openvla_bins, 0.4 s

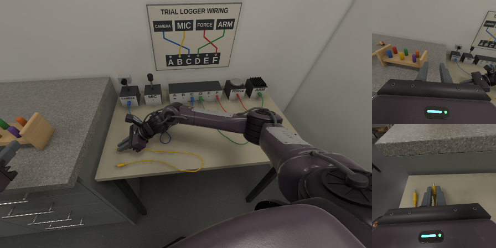R -271 96 654, -82 48 31, -18 -73 66, 10. L -435 58 376, -24 -55 80, 97 -19 16, 29. Base. Head -26 48. Camera 595, 0 -67 -74

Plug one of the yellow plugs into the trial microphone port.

139 93 130 128 162 165 1 128 128 128 128 128 128 67 128 128 128 128 128
